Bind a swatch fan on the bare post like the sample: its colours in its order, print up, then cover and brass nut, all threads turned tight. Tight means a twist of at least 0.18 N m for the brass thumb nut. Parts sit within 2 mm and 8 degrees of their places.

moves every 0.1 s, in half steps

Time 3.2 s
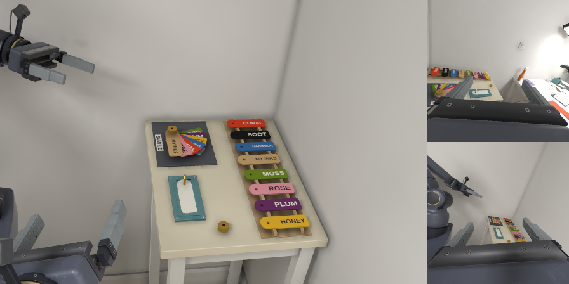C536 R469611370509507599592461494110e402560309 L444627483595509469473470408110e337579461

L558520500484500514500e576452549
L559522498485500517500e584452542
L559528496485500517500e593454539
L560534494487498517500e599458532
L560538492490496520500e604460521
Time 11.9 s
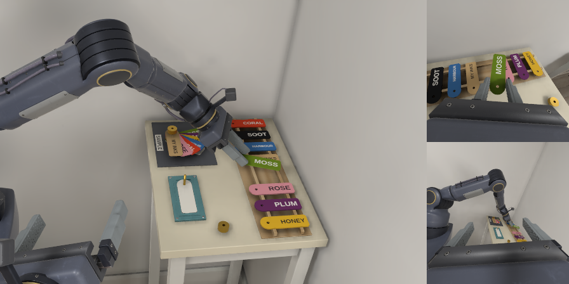C536 R469611370509507599592461494110e402560310 L537679489574567488483500401035e465590441

L463496483498538499500
L461498485500538500500
L463498485500536500500
L463498485500536500500
L461498485500536500500e504510524
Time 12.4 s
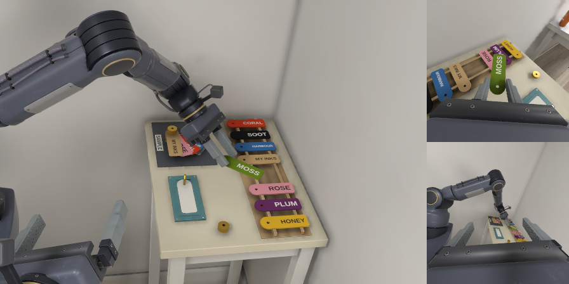C536 R469611370509507599592461494110e402560310 L527678484565567463451500413035e465590449

L461498485500536500500
L460500487500536500500
L460498487498536499500
L460498487500538500500
L460500487500536500500
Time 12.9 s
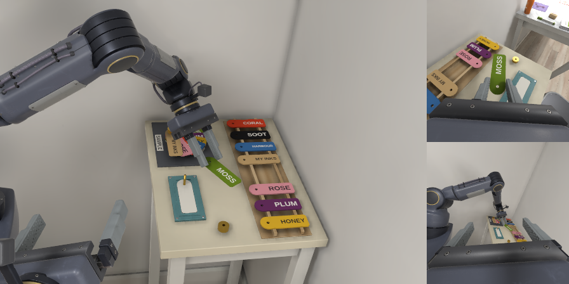C536 R469611370509507599592461494110e402560310 L517678481549567443424500435035e465592455

L458500486500536500500e507516512
L458502488499536502500
L460504489500536500500
L462508489500536500500
L462512489500538500500
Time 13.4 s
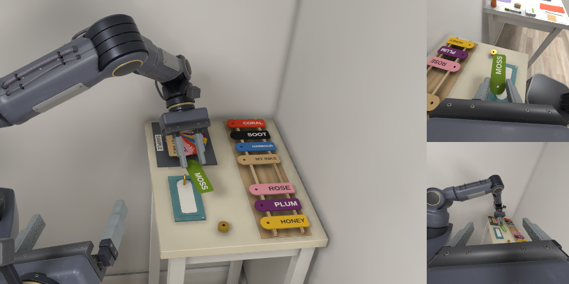C536 R469611370509507599592461494110e402560310 L506680478527567430407500464035e466596458

L472516490500532500500
L481520495500526500500
L490518497500516500500e513526504
L494514498
L498510499
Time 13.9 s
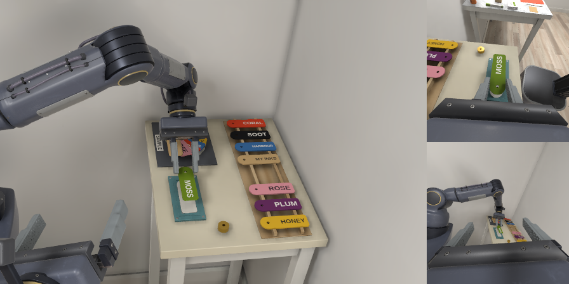C536 R470611370509507599592461494110e402560310 L503685477515566427402500480035e469601460

L498506499
hold
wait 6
L498500499
L498504499
L498508499
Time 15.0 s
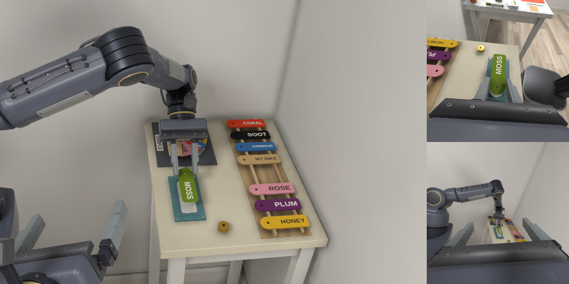C536 R469611370509507599592461494110e402560310 L503686477515567427402500480035e469602460

L500508500
L500508500
L498508499
L498508499
L498508499
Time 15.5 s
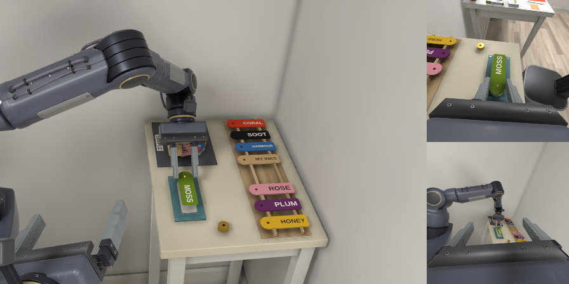C536 R469611370509507599592461494110e402560310 L503689477515567427402500480035e470604461

L498510499
L498510499
L498508499
L498508499
L498508499
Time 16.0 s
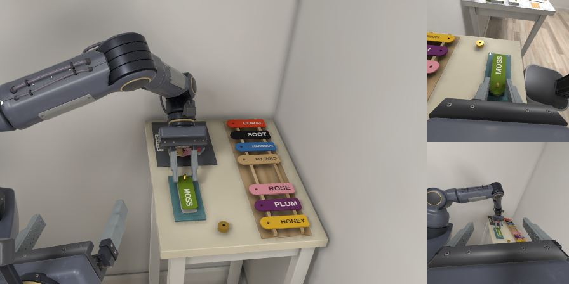C536 R469611370509507599592461494110e402560310 L503692477515567427402500480035e470605461

L498508499
L498508499
L498506499
hold
hold
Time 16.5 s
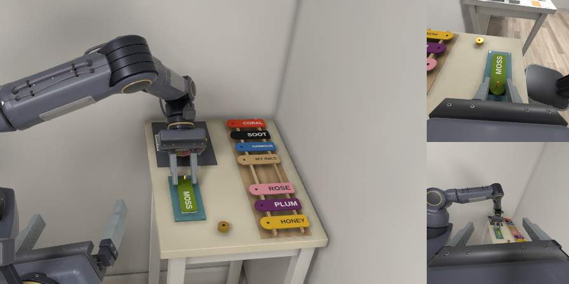C536 R469611370509507599592461494110e402560310 L503694477515567427402500479035e471607462

hold
L498500499500500500511
hold
hold
hold
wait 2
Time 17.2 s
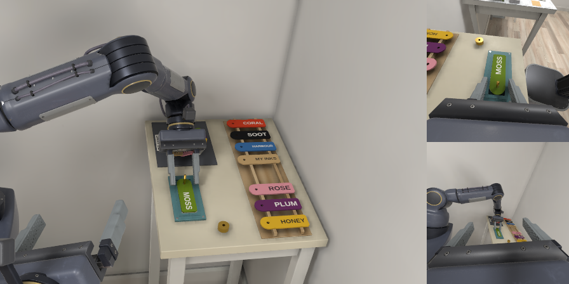C536 R469611370509507599592461494110e402560310 L503694477515567427402500479046e471607462

L501486498500494500500
L504464499500484500500e492472485
L511448497500474500500e485456479
L523444494500466500500e482450476
L532454490500462500500e481452472
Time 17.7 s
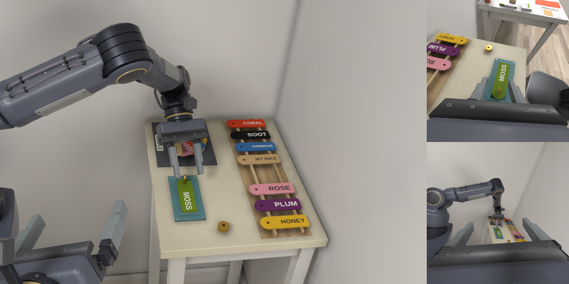C536 R469611370509507599592461494110e402560310 L506685476528567431407500462046e468598458

L536472490500462500500e487466471
L541484489500462500500e492476471
L543494487500462500500e495482467
L543498487501462498500
L543498487501464498500
